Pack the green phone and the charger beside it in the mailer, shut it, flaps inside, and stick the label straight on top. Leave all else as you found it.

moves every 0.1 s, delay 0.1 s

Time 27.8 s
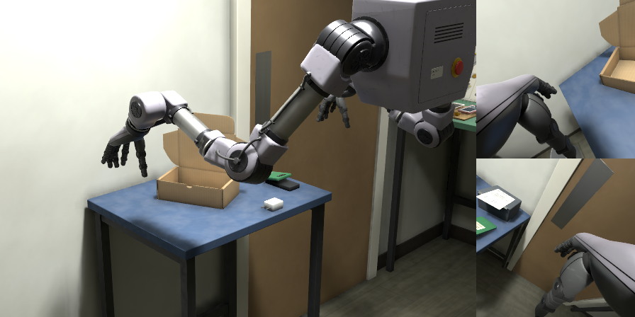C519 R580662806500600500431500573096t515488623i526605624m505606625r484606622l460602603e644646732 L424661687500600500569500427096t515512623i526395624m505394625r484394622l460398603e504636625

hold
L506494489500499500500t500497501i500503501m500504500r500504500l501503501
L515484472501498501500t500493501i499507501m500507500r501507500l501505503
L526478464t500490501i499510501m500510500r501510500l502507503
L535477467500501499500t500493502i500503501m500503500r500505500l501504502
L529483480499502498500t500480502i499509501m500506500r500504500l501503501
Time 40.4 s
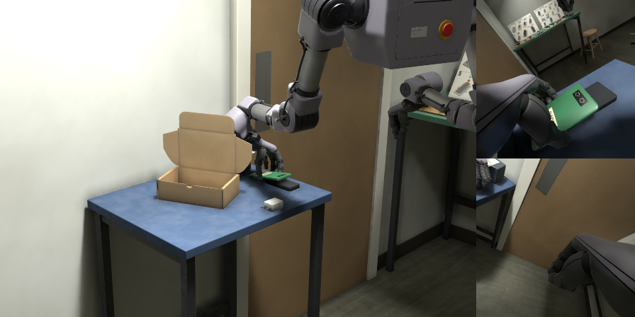C519 R631668787504600504449499586000t514539624i521548625m505549625r489551622l471552609e672627690 L524697771513598487425501434065t515493624i524413626m505413625r486413622l465418609e540627701

Ri500502500 Lm500507499
Ri500502500 Lt501479498i499512500m500508499l500501500
Ri500502500
Ri500502500
Li499511499
L500493499
L500480498
L501469491499500501500
L503462480497501502500
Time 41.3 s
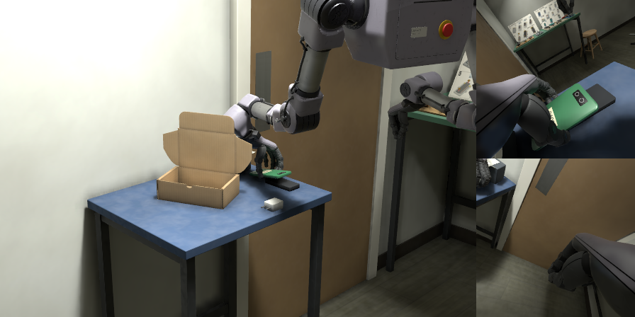C519 R631668787504600504449499586000t514539624i521548625m505549625r489551622l471552609e672627690 L524693771513598487425501434063t515491624i524414625m505414625r486414622l465419609e541627699

L506464468496501503500
L508466462497500505500
Rt500503499 L509476456498498504500
L509488453500496502500
L507500449502495500500
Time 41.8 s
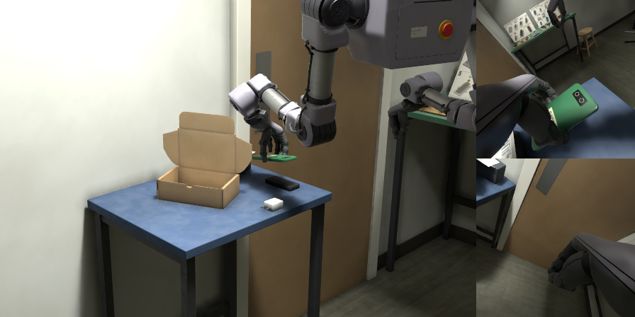C519 R632668787504600504449499586000t514539624i521548625m505549625r489551622l471552609e672627690 L527676754506598484426494433063t515491624i524414625m505414625r486414622l465419609e551633685

L504509448504495499500
L497514448505495499500
L489513451505494500500
L479509453505494501500
L471503457505494503500
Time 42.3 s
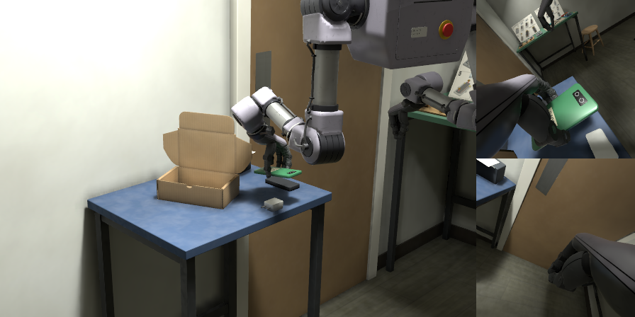C519 R631668787504600504449499586000t514539624i521548625m505549625r489551622l471552609e672627690 L527680728507599492433498426063t515491624i524414625m505414625r486414622l465419609e549633650

L463497468505494503500
L456494479504494503500
L452494494502494503500
L450496507501493502500
L451498516500493501500
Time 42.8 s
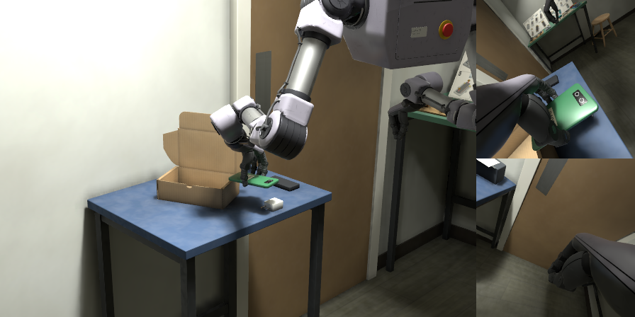C519 R631668787504600504449499586000t514539624i521548625m505549625r489551622l471552609e672626690 L506679713502600499441500419063t515491624i524414625m505414625r486414622l465419609e521618623

L451498520500492501500
L452498522500492501500
L453499522500492501500
L453499522501493500500
L455499522501493501500
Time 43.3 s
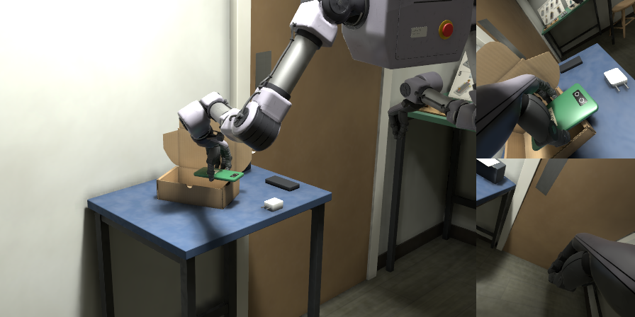C519 R631668787504600504449499586000t514539624i521548625m505549625r489551622l471552609e672627690 L483678722501600499452500412063t515491624i524414625m505414625r486414622l465419609e507617636

L459499521501493501500
L466499519500494501500
L476499514500496501500
L489500507
L498500501
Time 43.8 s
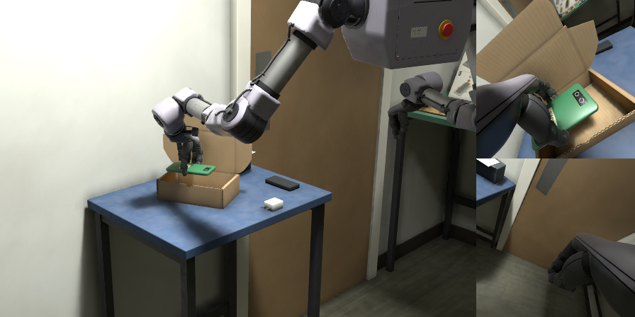C519 R631668787504600504449498586000t514539624i521548625m505549625r489551622l471552609e672627690 L461678734501600501463501407063t515491624i524414625m505414625r486414622l465419609e501618652

Ri500502500
Rt501504499
L500500500
Ri500502500
Ri500502500
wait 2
L503511504501501500500
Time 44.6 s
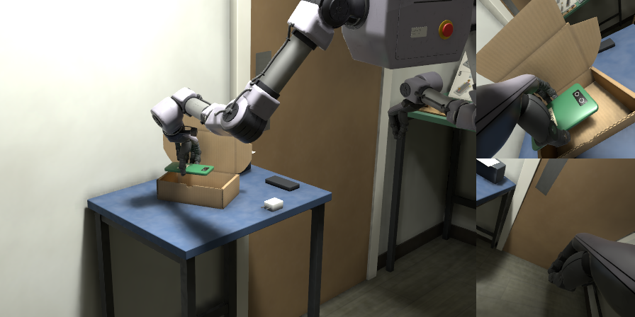C519 R631668787504600504449499586000t514539624i521548625m505549625r489551622l471552609e672627690 L460678734501600501463501407063t515491624i524414625m505414625r486414622l465419609e501618653

Rt501503499 L505522508502502500500
L505529507
L501529503
L500529500
L499525501
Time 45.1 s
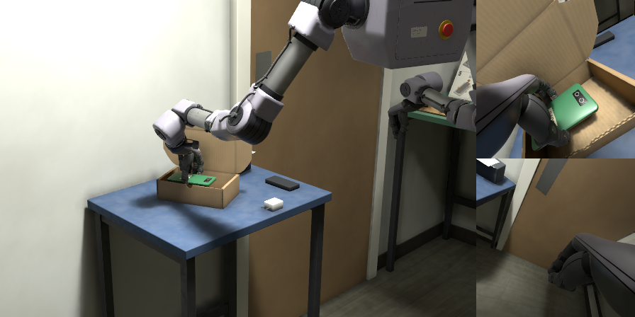C519 R631668787504600504449499586000t514539624i521548625m505549625r489551622l471552609e672627690 L462689736501600502462503408063t515491624i524414625m505414625r486414622l465419609e505621659

L498520501
L497515501
L497507500
L499503500
Ri500503500
